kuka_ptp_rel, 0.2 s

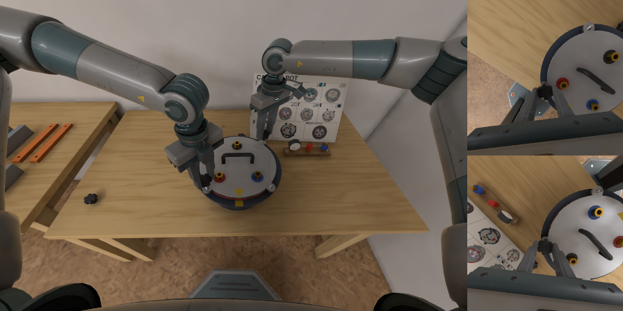R joints 101 27 -99 98 -81 84 -149, 612 -100 179, 0 0 -100, -63 78 0, 37. L joints 111 29 -106 135 -80 73 149, 405 94 181, 0 0 -100, 72 -69 0, 37. Torso joints 644. Base. Camera 134 2 606, 65 2 -76, 2 -100 0

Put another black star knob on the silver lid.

R: GRIP(26.9)
L: PTP_REL {A1 -0.07, A2 -0.11, A3 0.00, A4 -0.10, A5 -0.05, A6 -0.02, A7 0.03}
L: GRIP(0.0)
